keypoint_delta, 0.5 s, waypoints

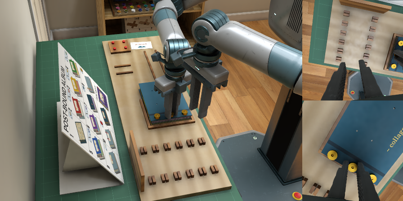R 95 862 913, 0 100 0, 80 0 61, 19. L 151 679 737, 0 100 0, -54 0 84, 29. Base. Camera 924, 2 66 75, 100 -3 0

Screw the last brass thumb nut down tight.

R500500501491500493508500506 L500500500 B500500500
